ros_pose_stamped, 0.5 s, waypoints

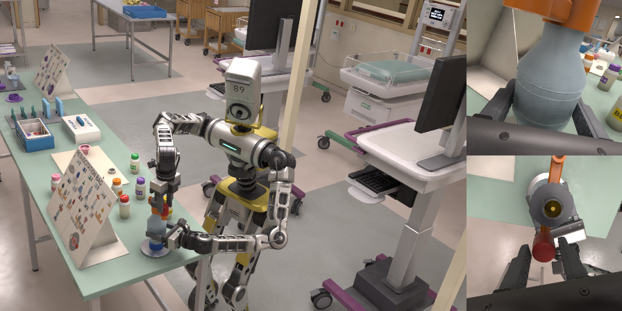R 516 54 232, 0 0 -100, -99 -13 0, 39. L 504 -6 94, 24 -97 -8, -97 -24 0, 70. Base. Camera 1434 1038 1159, -70 -54 -46, -65 76 10
right_pose: {position: {x: 0.5161, y: 0.0542, z: 0.2323}, orientation: {x: 0.753, y: -0.658, z: 0.000, w: 0.001}}
right_gripper: {position: 0.0387}
left_pose: {position: {x: 0.5038, y: -0.0060, z: 0.0940}, orientation: {x: 0.580, y: -0.453, z: 0.533, w: 0.417}}
left_gripper: {position: 0.0703}
base: {forward: 0.0000, left: 0.0000, turn_left: 0.000}

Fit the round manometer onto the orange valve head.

right_pose: {position: {x: 0.5095, y: 0.0295, z: 0.2702}, orientation: {x: 0.788, y: -0.616, z: 0.014, w: 0.009}}
right_gripper: {position: 0.0581}
left_pose: {position: {x: 0.5039, y: -0.0058, z: 0.0939}, orientation: {x: 0.581, y: -0.454, z: 0.532, w: 0.417}}
left_gripper: {position: 0.0604}
